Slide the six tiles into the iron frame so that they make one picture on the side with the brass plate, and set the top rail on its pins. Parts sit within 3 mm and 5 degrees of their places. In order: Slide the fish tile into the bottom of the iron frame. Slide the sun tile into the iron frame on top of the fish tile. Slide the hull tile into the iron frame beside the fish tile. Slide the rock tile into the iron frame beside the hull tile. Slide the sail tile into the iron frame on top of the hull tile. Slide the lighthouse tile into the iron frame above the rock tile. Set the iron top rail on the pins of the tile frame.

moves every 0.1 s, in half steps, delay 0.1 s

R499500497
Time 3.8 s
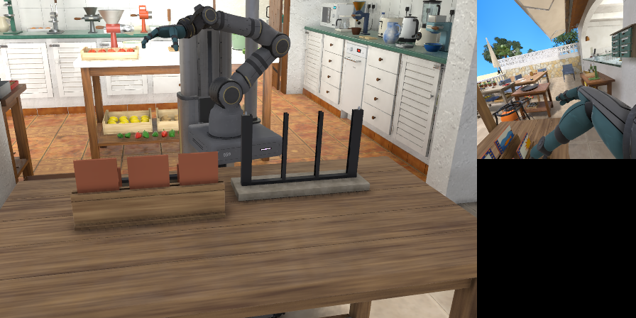C521 R441544592488552415401488507081t513490603i520589604m505590605e535550671

hold
Ri501500500
Rm501500500
Ri502500500m502500500
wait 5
R499494497
R499480497e500482500
R499460497e500464500
R499444497e501448498
R499438497e501442498
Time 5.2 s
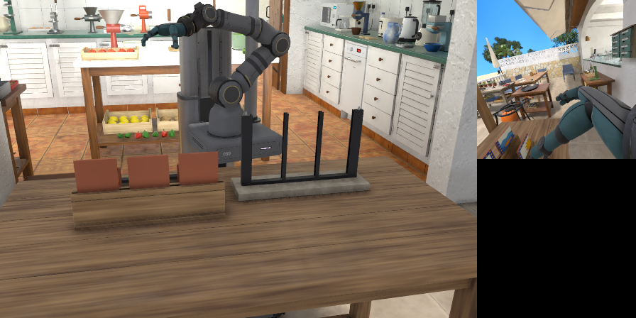C521 R441540592487552415401488507081t513490603i520589604m505590605e535546671

R499442497e500442500
R499458497e501450503
hold
hold
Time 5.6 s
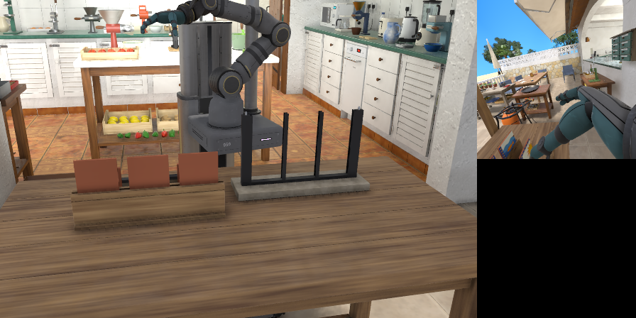C521 R441532592488552415401488507081t513490603i520589604m505590605e535538671

hold
hold
B500499499
B500493491
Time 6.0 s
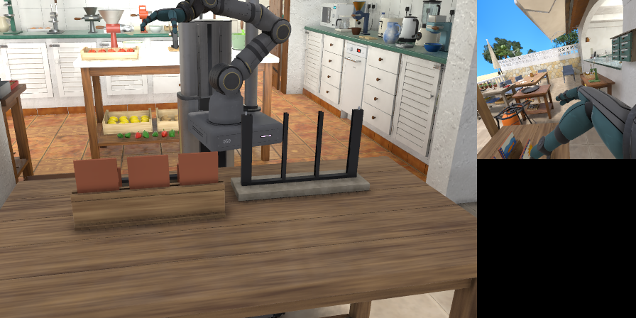C521 R441531592488552415401488507081t513490603i520589604m505590605e535538671

B501481474
B501467455
B501457442
B500455439
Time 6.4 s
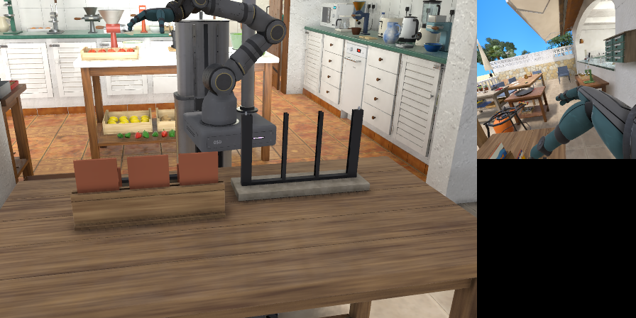C521 R423531592479552417402488518081t513490603i520589604m505590605e525537661

B500460446
B500472461
B501487481
hold
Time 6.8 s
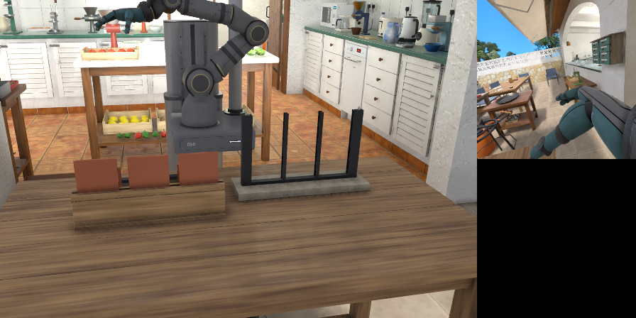C521 R404532594470552420405488528081t513490603i520589604m505590605e514538652

hold
hold
hold
hold
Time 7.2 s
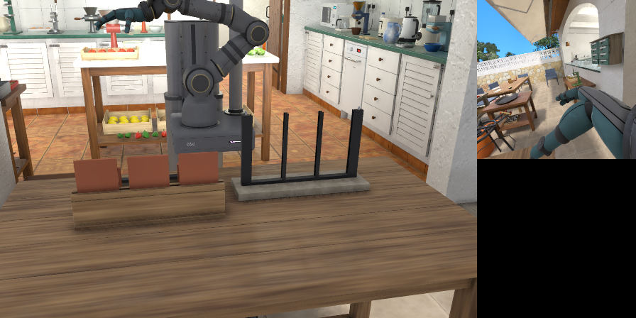C521 R405531594469552420405488528081t513490603i520589604m505590605e514538651

hold
R499504491506496500500t500502501i500495501m500497500
R499508480513490501500t500508501i500489501m500492500
R499516461525478502500t500512501i500486501m500488500
R500524442538466502500t500511501i500489500m500488500
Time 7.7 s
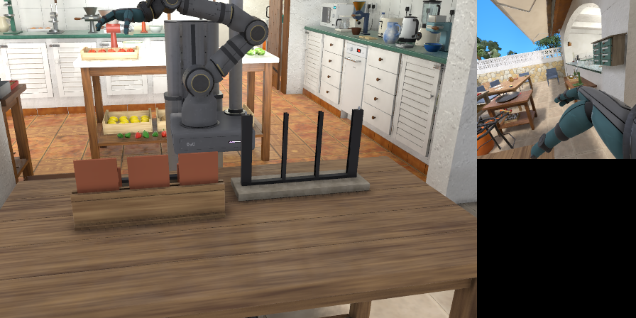C521 R405532593471555421404487525077t513493604i520580606m505584605e513537651

R499532422552452504500t500509501i500489500m500488500
R501540408561444505500t500505499i500489500m500488500
R501544397564436507500t500503498i500489500m500488500
R503548391562432508500t500506499i500495500m500488500
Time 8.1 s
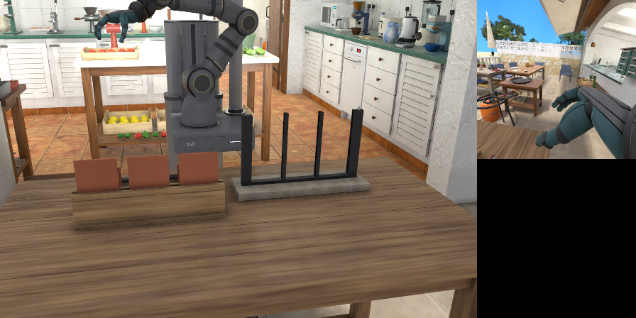C521 R406539580491577437402482492048t513505605i520565606m505567605e500526654

R504550389559428509500t500509500i500494500m500495500
R505552387553424508500t500511500m500495500
R504554385545420507500t500504500i500498500m500499500
R504556383536414506500t500507499i500494499m500494499
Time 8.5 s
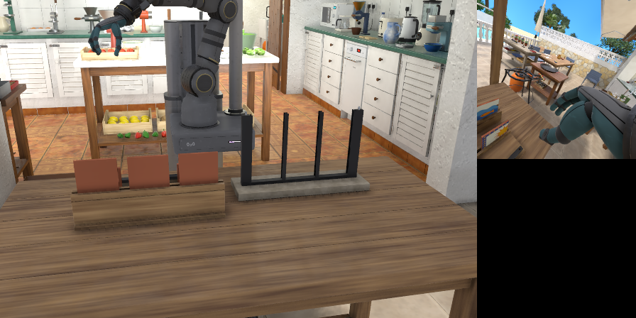C521 R407547564507593463415487449032t513515605i520559606m505560605e481517650

R505558381526410506500t500502500i500499500m500499500
R507562377516408504500t500503500i500499500m500498500
R508564374501408503500t501513497i499496498m500495498
R508568369488410502500t500502500i500501500m500501500
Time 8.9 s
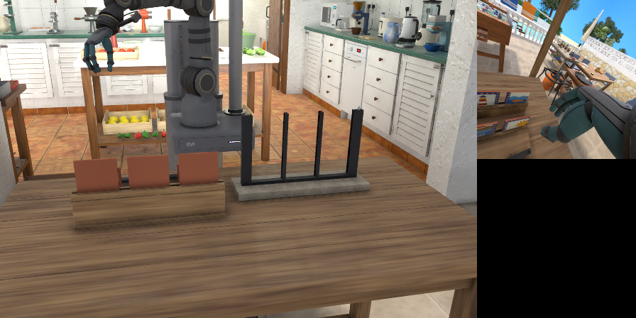C521 R408555548517596480444493417027t513518604i520557605m505557605e466514641

R508572365472414499500e387534400
R507576360460418499500e381550404
R507578356445428497500
R507580356437438496500i500501500
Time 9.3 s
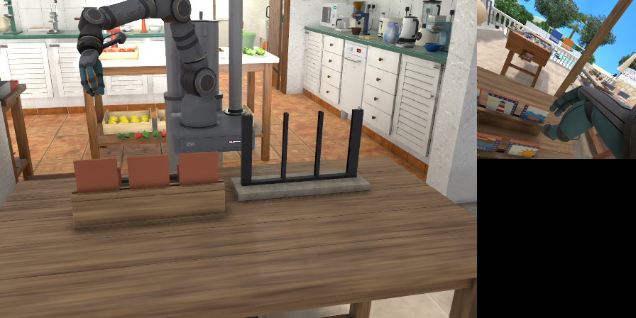C521 R410567527527594479488482402025t513520604i520558605m505558605e448518625

R506576362434452493500
R506568379438464492500
R504552406449478492500
R500536435463486496500
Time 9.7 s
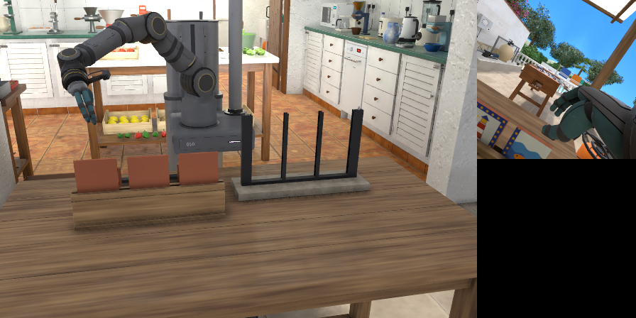C521 R412578505538583459514451414026t513520604i520559605m505559605e430532611

R500518463477494497500
hold
hold
hold
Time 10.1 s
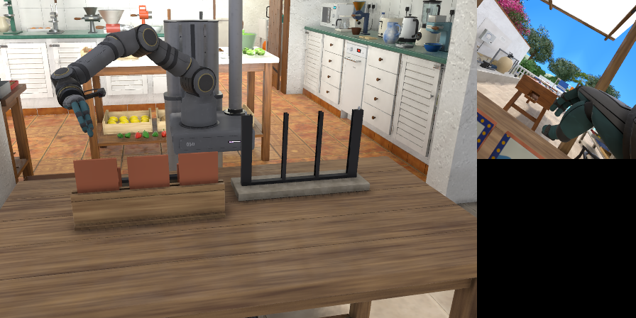C521 R412582498542576451516440421026t513520604i520559605m505559605e424542606

hold
R503502499504500502500
R505508498509502506500
R510516496518504514500
R514524493528506522500
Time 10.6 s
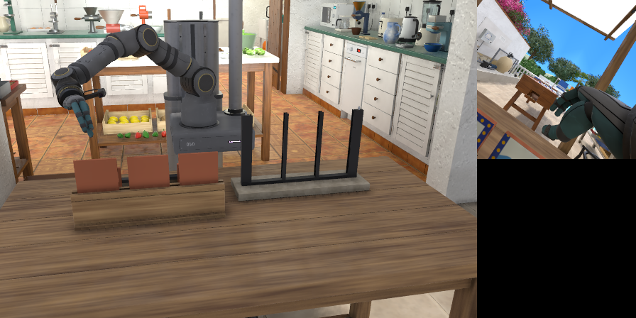C521 R412582498541577451516441421026t513520604i520559605m505559605e424542606

R515532491539508531500
R513538488547510539500
R512542487550512542500
R509542484550512542500
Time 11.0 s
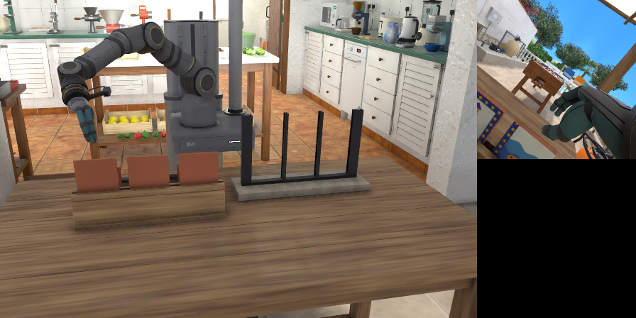C521 R414587498528590465520459411026t513520604i520559605m505559605e430539603

R508542486545510538500
R505544487537508532500
R505550493526506521500
R502558496514504512500
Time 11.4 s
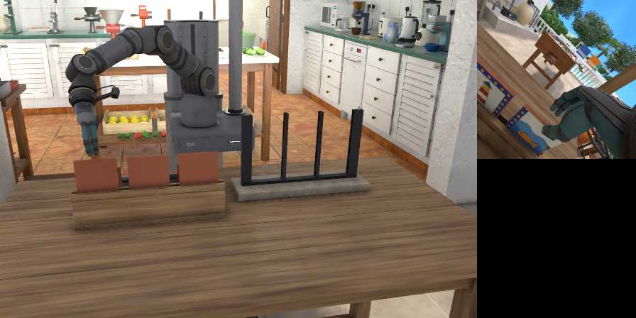C521 R414595496505599490521490403026t513520604i520559605m505559605e439542594

R501556498
R500550500
R502532501
hold
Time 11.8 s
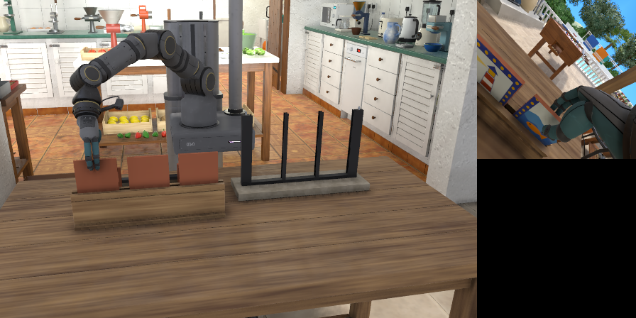C521 R414603496502600495520495402026t513520604i520559605m505559605e439543592

R500506500
hold
hold
hold
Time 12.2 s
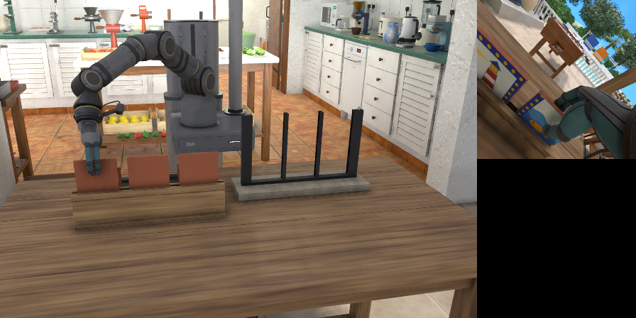C521 R414605496502600495520495402026t513520604i520559605m505559605e439544592

Rt500505500i500495500m500495500
hold
Rt500505500i500495500m500495500
Rt500504500i500495500m500495500
Rt500504500i500495500m500495500
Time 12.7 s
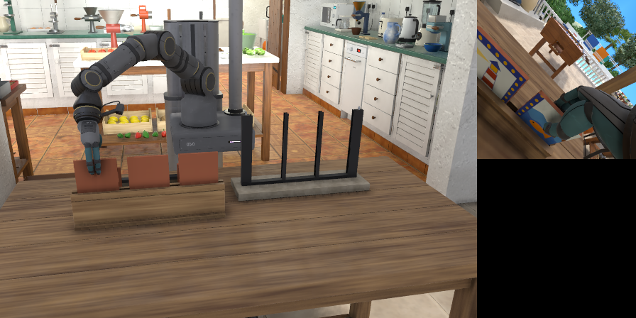C521 R414605496502600495520495402016t513525604i520554605m505553605e439544592

Rt500504500i500495500m500495500
Rt500504500i500494500m500495500
Rt500505500i500494500m500495500
Rt500505500i500494500m500495500
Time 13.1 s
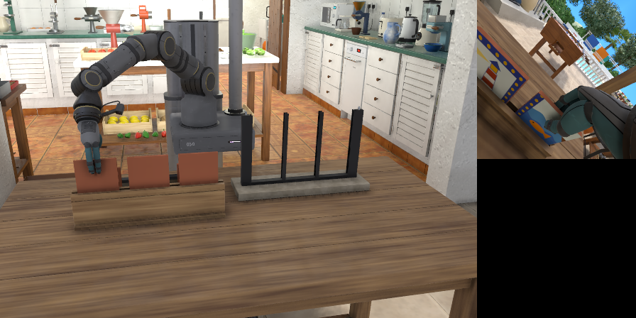C521 R414605496502600495520495402006t513529605i520548606m505548606e439544592

Rt500503499i500498499m500499499
Rt501508497i499497498m500497498
Rt501513495i498494497m500495497
R500494500t501514495i499496497
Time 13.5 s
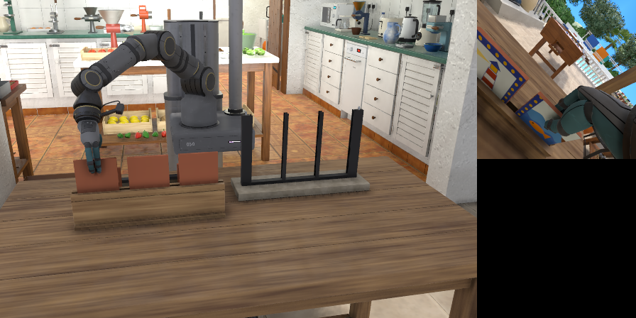C521 R414605496502600495520495402004t513529605i520545606m506546605e439544592

R500480500
R500458500
R500434500
R502404501
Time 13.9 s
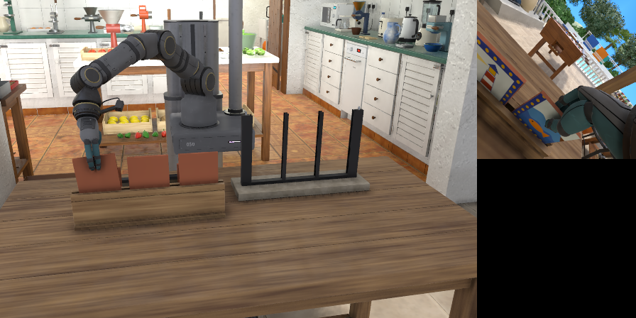C521 R414602496502600495520495402003t513530604i520546605m506546605e439543593

R504374500
R521354506
R546350519
R580362532
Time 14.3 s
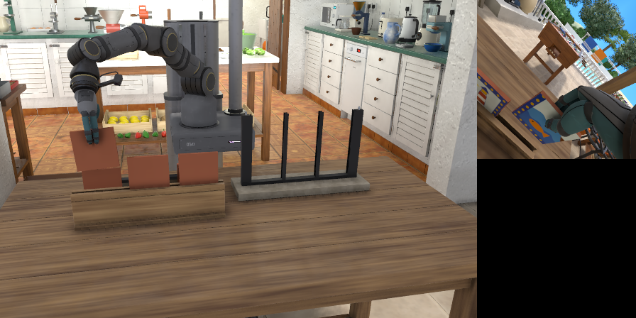C521 R416581497501600495520494402003t513530604i520546605m506546605e442539595

R610384543
R632408552
R645430557
R654448561t502511496i498494498m499495497
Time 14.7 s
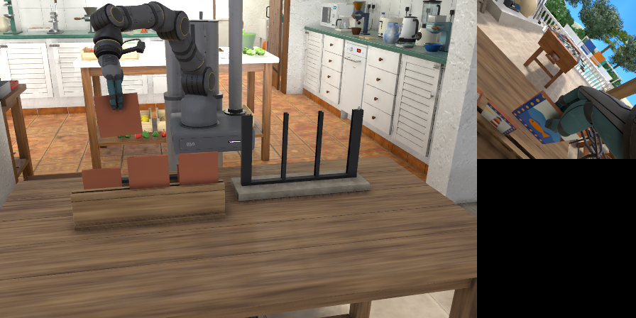C521 R435564504501600494519494402003t513530604i520546605m506546605e452526605

R658460562
R660468563
R660476563
R662482564
